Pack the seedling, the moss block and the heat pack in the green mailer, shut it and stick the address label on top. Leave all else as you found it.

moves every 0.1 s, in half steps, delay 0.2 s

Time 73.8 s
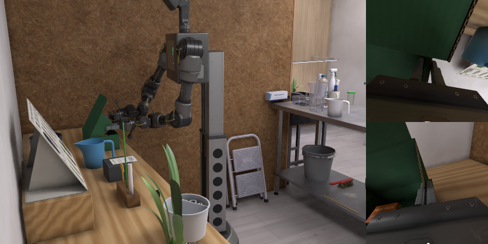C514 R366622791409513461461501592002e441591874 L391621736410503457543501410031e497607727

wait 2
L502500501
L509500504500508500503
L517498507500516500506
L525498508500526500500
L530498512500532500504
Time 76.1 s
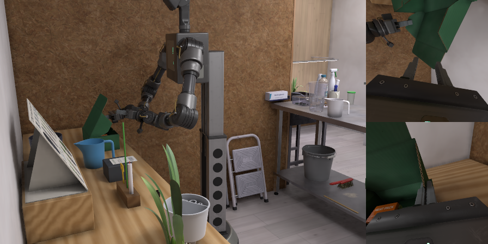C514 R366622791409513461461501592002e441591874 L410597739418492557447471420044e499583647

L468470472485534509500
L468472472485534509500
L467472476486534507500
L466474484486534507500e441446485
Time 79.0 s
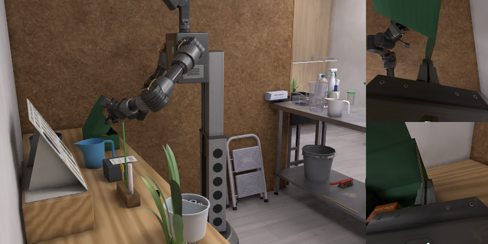C514 R366622791409512461461501592002e441590874 L394588746459500591434431470003e470565644

L508516506484500534500e496498500
L508516506483500536500e496498500
L507518503483500536500e497500503
L507518503483500536500e497502503
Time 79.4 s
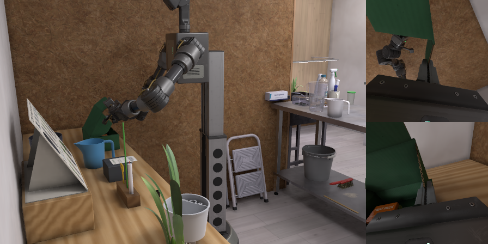C514 R366622791409512461461501592002e441591874 L396591747459500591453414479003e469565644

L506518502484500534500e497502503
L503518503484500534500e496504505
L504518502484500534500e496502505
L502520501483500536500
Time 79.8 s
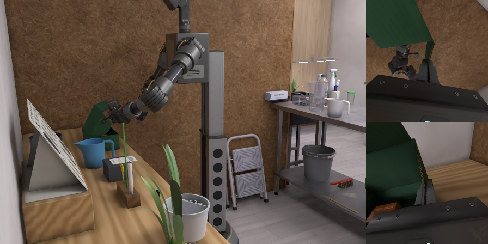C514 R366622791409512461461501592002e441591874 L397594747459500591478403490003e469565645

L500520500483500536500
L500518500484500534500
L498518499484498534500
L498518499484498534500
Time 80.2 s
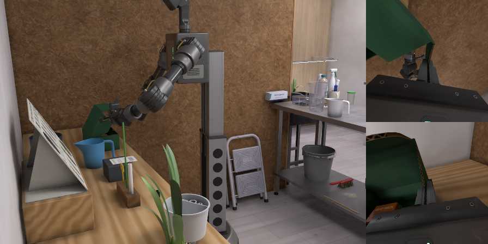C514 R366622791409512461461501592002e441591874 L397598747459500591504400501003e468566646

L496518498484500534500
L494518498484500534500
L494516498484500533500
L494514498485498531500
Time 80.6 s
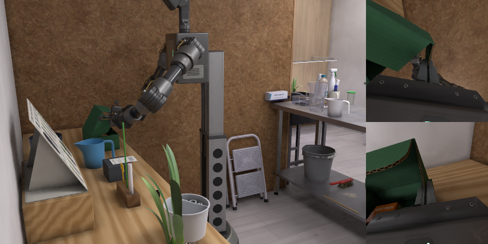C514 R366622791409512461461501592002e441591874 L397602747460500591529405513003e467566648

L494512498489498526500
L496508498492500520511
L500498500497500507500
L505488504501500498522
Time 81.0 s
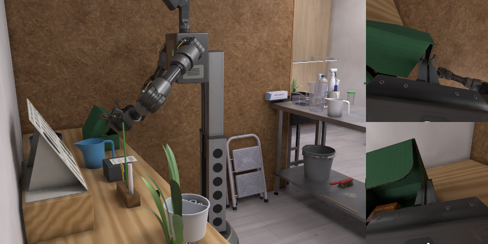C514 R366622791409512461461501592002e441591874 L396605747459500591548415521003e466567649

L507486503503498493500
L511486500504500491513
L518486483504500491500
L523484464503500493511e519476469
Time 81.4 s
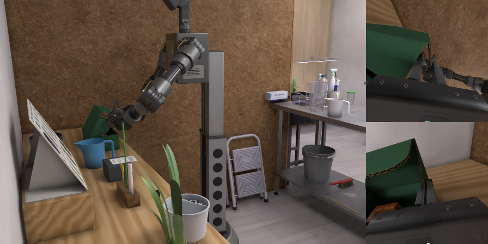C514 R366622791409512461461501592002e441591874 L397603747459500591547414521031e467566647

L525484456501500492500
L517484457496500494511
L500488470484498498500
L483492482471498503512
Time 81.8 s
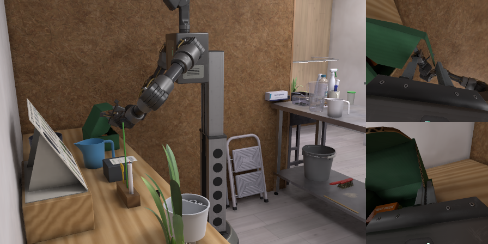C514 R366622791409513461461501592002e441590874 L401599740459502591541411520053e471560640

L476494490465498507500
L474494489463498506512
L474494489463496506500
L472494489463496506511
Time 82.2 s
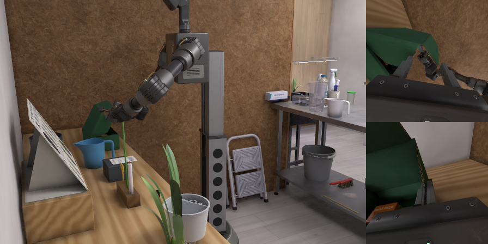C514 R366622791409513461461501592002e441590874 L398598736457520588543419539076e468550637

L473494491463498506500
L474494494464498504508
L472494506468498504500
L470496520477498504500
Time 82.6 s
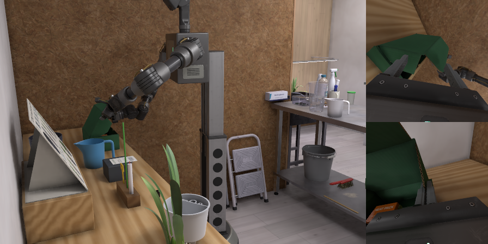C514 R366622791409513461461501592002e441590874 L392596734453540579545434560099e462540637

L469500544488498502500
L470504561495500502500e447502545
L484514556493504506500
L496522542490510513495
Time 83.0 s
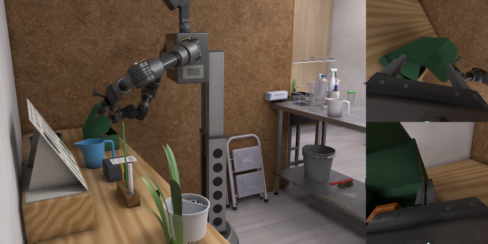C514 R366622791409513461461501592002e441590874 L386596740451550572546444569101e452538644

L502526520487514521500
L501524507484518524483
L502520501483520525500
L502518501484524524488
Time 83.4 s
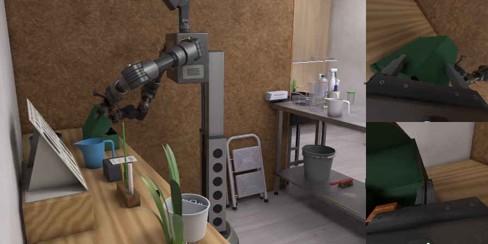C514 R366622791409512461461501592002e441591874 L384600748451550572557456569090e448541648

L500516500485524522500
L499516502485526522489
L496516498486526524500
L498516499486526524490
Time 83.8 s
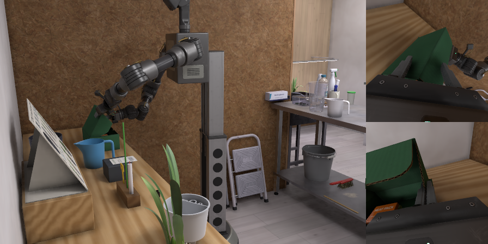C514 R366622791409512461461501592002e441591874 L384603748455550574574476562069e447540649

L495516496484522524490
L497514497485520522490
L497512497488518519500
L498510499492514514500
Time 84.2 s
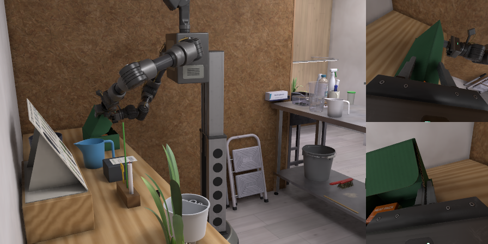C514 R366622791409512461461501592002e441591874 L383605747458550576587497550051e446539651

hold
L498506499497502501500
hold
hold
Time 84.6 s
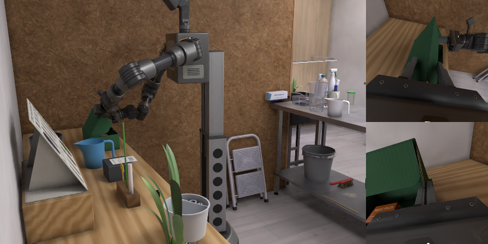C514 R366622791409513461461501592002e441591874 L383606747460550577590507542048e445539651

R500500500500500500512
hold
hold
hold
hold
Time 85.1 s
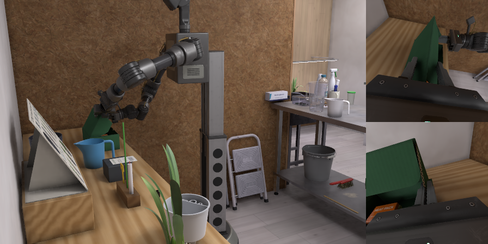C514 R366622791409513461461501592015e441591874 L383606747460550577590507542048e445539651

hold
R507500503500496500500
R520498508500488500500
R533496514500482500500
R540494519500478500500
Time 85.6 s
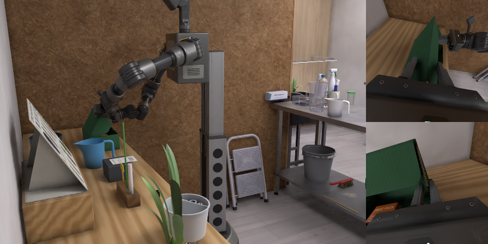C514 R367621792410512459459501591015e441589877 L383606747460550577590507542048e445539652

R541492532498474499500 L499504497
R534486553498470499500
R524480562500482500493 L503508499497502503500
R514478555500506500500e514474540 L508512501494506508500
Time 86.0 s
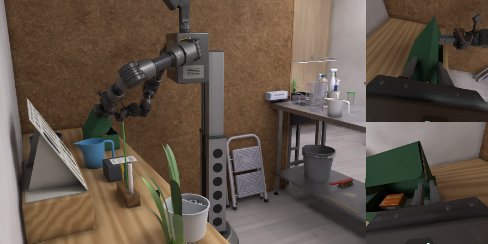C514 R376620797418513445444502583014e443581892 L383606747460550577590507542048e445539652

R509478542499524502486e520502510 L516518504489510515500
R507478535501528503500 L519524506486514523500
R506484528500526500500 L523530507485518526500
R502496520500522500500 L523534507485518526500e497510507
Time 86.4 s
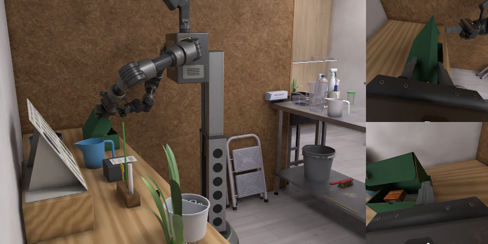C514 R379615809415512449449502586000e447578897 L385608748460550577592517536049e445540652

R499502513500514500500 L522536509485518526500
L520536508485518526500
L519536508485518526500
L515536506485518526500
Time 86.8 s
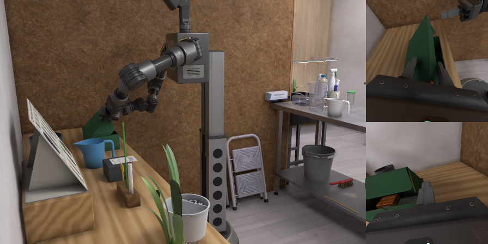C514 R380614812409512460460502592000e449581895 L390614750460550577589539522049e445543653

L515534506487516521506
L515532506493510512500
L511522505497502501507
L511514505505492487500
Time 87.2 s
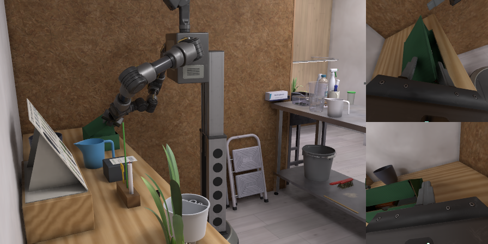C514 R380614812409512461460502592000e449582895 L393621751460550577583556507056e445547655

R500500500 L508506506512486477507
L511504505514484471500
L513506505515482469511
L519512508515480469500
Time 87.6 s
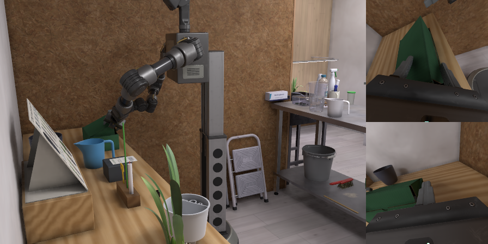C514 R380614812409512461460502592000e449582895 L395623753460550577587547515071e446549655

L517514507514480471505
L517516505515482469500
L512516503515482469503e506514502
L510518502515482469500
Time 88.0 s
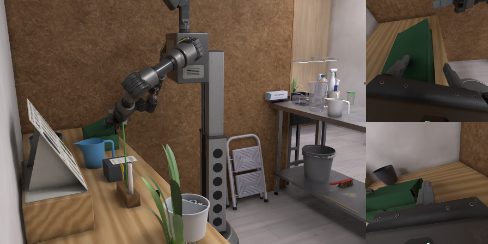C514 R380614812409512461460502592000e449582895 L398625754460550577591526531087e449554655

L507520503512484475500
L504520502510488480500
L502516501505492487500
hold
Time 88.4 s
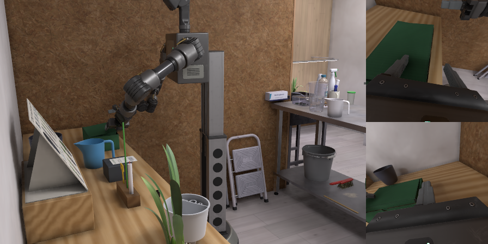C514 R380614812409512461460502592000e449582895 L400629755460550577590504544090e450557656

hold
L501502498501500498500
hold
hold
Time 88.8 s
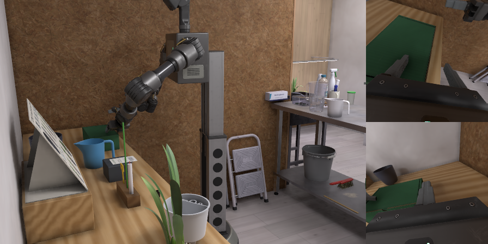C514 R380614812409512461460502592000e449582895 L400630755460550577589500546090e450558656

L500502500
R496500494503500497500 L501490498
R490500487507496492500 L505468493
R482498475514492486500 L503448486503498499500
R476498464521488481500 L507442483505496498500
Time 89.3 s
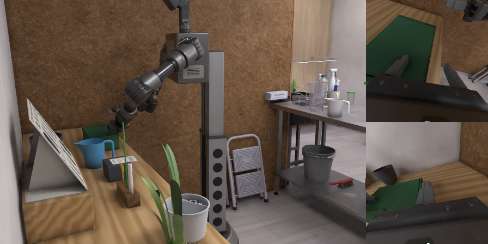C514 R379614811409514460460501592000e448581895 L400628755460550577589500546090e451556654

R474498459522486477500 L508440480509492493495
R474498459522484477500 L511438474517484490500
R473498461524482478500 L517442464523478486492e542484455
R473496461525482476500 L524454452526478485500
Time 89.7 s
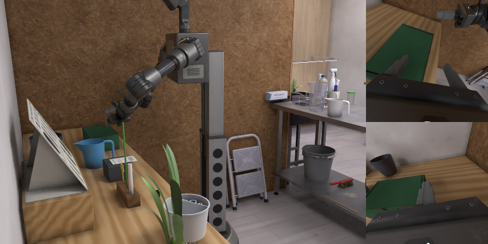C514 R374614804416533456452494587000e437574895 L401616751458548577586494550087e455550646

R474496459523482475500 L527466440526478485497
R474496459522480477500 L531474435524478484500
R475496462522480477500e424434464 L532476433524476484496
R474496463521480474500 L531478435525476486500
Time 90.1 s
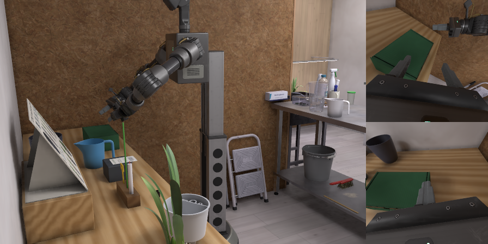C514 R368613795429553454439489579000e423561892 L407607739450539577575475561079e469548635

R474496463521478474500 L531480435525476486497
R477498462521478474500 L531484435525478486500
R477500462521478474500 L532486433526478485496e568484472
R475500462519478475500 L534488432526476485500
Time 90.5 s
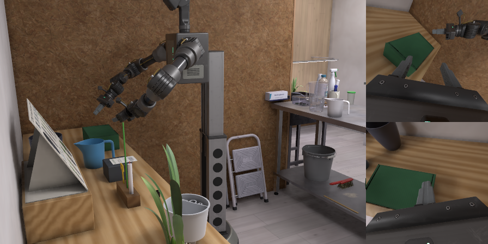C514 R362612787447571454426489567000e408550881 L413602725440532574559455567072e485547627

R479508467519478475500 L534492432524476484497
R486522475516478476500 L534496432523478486500
R493528484513480479500 L532498433525478486496
R499528493511484485500 L534502434525476486500
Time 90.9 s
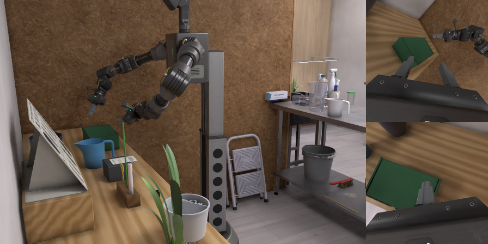C514 R357613780468585457415495552000e399543865 L421600710431526568541437566065e500543622

R502520501508490490500 L534508432524476484497
L536512435524476484500
L535514435523476486496
R500500500 L535516435525476486500
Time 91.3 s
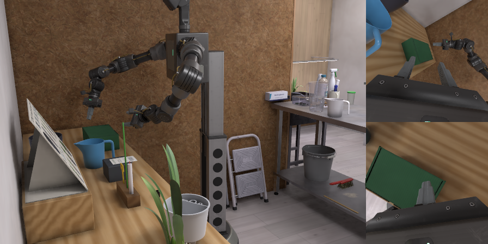C514 R357619778481590461410500544000e397543858 L428601696423523560522422559058e512540620

L534520434526476485497
L533522436524478484500
L535524436523478486500e515494500
L537528435523476486500
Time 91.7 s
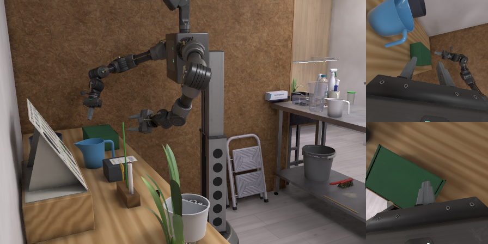C514 R357619778481590461410500544000e397543858 L436605681416522550503411545051e519538620

L535530436524476484500
L537532437524476484500
L534532438524476484500
L534534438524476484500
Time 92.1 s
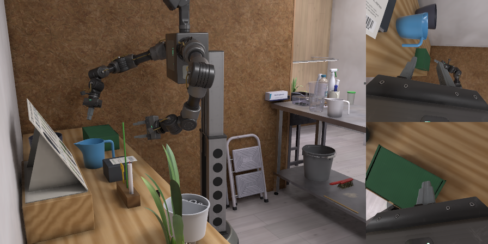C514 R357619778481590461410500544000e397543858 L443611667411524539486405527051e522537620

L534536438524476484500
L531536439523476486500
L524538443523476486500
L511542453523476486500
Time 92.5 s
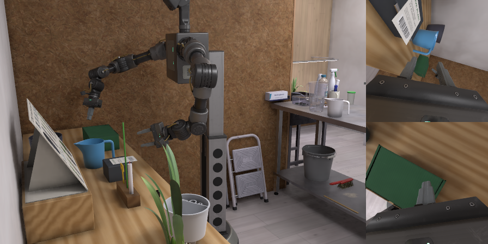C514 R357619778481590461410500544000e397543858 L451618654408529528472404506051e525539621

L499542465521480487500
L494534478515484491500
L495522487509490493500
hold
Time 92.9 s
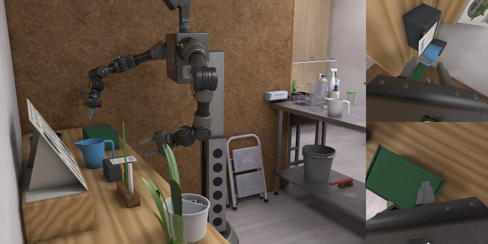C514 R357619778481590461410500544000e397543858 L452626645408534519463408486051e524543622

hold
hold
L500500500
L491504501
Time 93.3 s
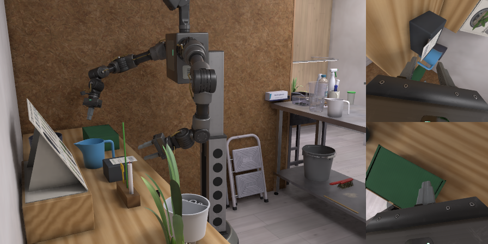C514 R357619778481590461410500544000e397543858 L452628644408536517462409482051e523544622

L476510505
L467512508
L467512506
L474510505500500500497
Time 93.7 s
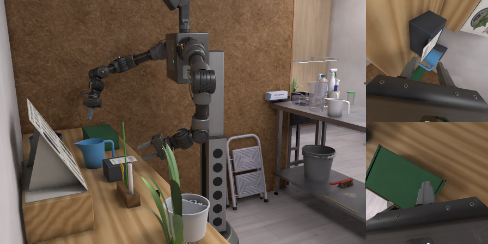C514 R357619778481590461410500544000e397543858 L449630644408536517462409482051e522546623

L479510504
L481508503e482508501
L481506505
L484504502
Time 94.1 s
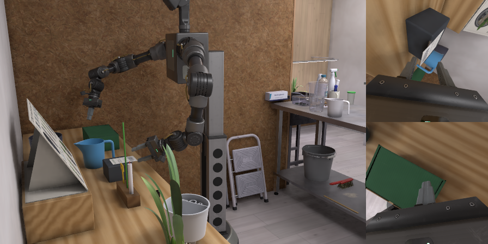C514 R357619778481590461410500544000e397543858 L443632645408535517462409482048e518548623

L493502501
hold
L502500501500500500460
L502500501500500500460
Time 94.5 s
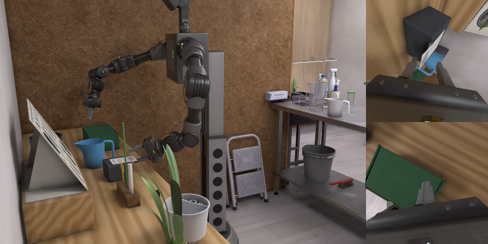C514 R356619778481590461410500544000e397543858 L440633646408535517462409482048e517549623

L500500500500500500460
L500500500500500500460
L500500500500500500468
hold
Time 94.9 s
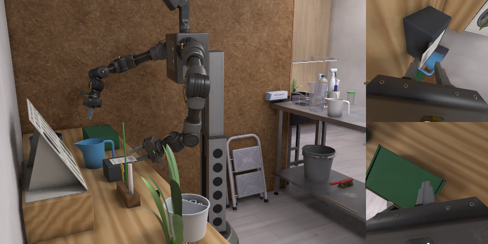C514 R357619778481590461410500544000e397543858 L441633646408535517462409482025e517549623

hold
hold
hold
hold
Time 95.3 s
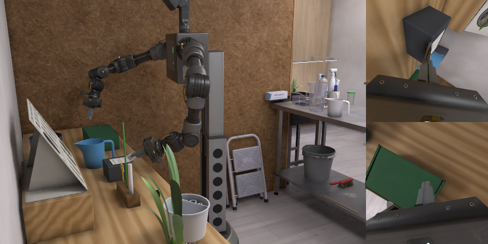C514 R357619778481590461410500544000e397543858 L441633646408535517462409482000e517549624

L502486501
L502470501
L504456502
L506448502
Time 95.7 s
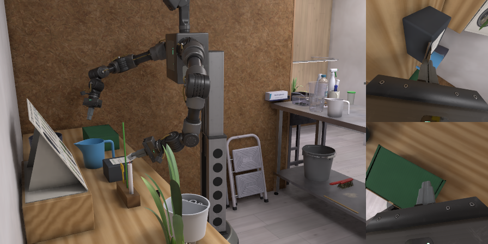C514 R356619778481590461410500544000e397543858 L441631646408535517462409482000e518546623

L509440504
L510430506500500500500
L506420511
L499416519
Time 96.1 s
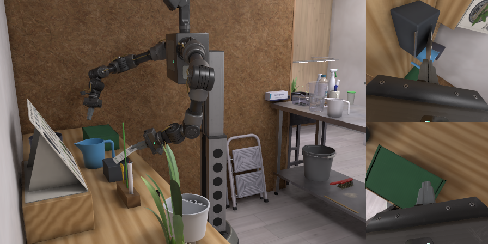C514 R357619778481590461410500544000e397543858 L442619646408536517462409482000e524535620

L483416532
L466420546
L450426557
L442434563
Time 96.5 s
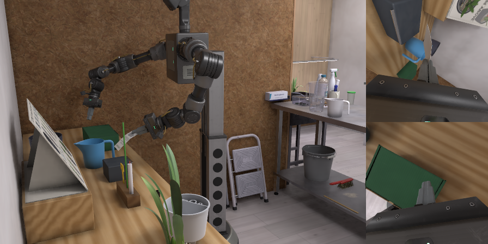C514 R357619778481590461410500544000e397543858 L440602652408536517462409482000e530524619

L439444570
L438456576
L442470584
L443480591e418560505
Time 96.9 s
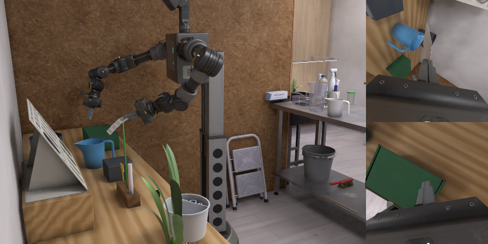C514 R357619778481590461410500544000e397543858 L428589666408536517462409482000e525527618

L446490595
L448498595
L451506599
L453510598
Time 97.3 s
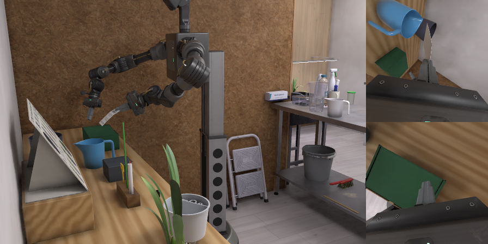C514 R357619778481590461410500544000e397543858 L416585685408536517462409482000e506542621

L456514597e409600564
L456516597e413600579
L458518597e426598591
L459522600e435596601
